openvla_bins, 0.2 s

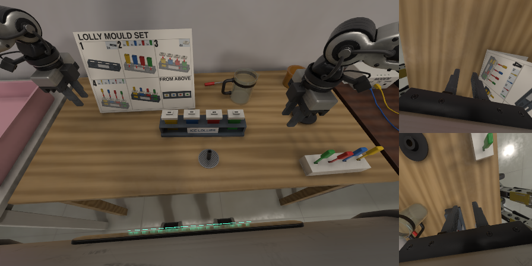R 260 -45 446, -1 54 84, 4 84 -54, 32. L -384 -112 499, 1 54 84, -1 -84 54, 28. Base. Head -4 57. Camera 528, 0 -55 -84

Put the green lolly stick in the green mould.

159 143 114 127 125 125 74 128 128 128 128 128 128 65 128 128 128 128 128
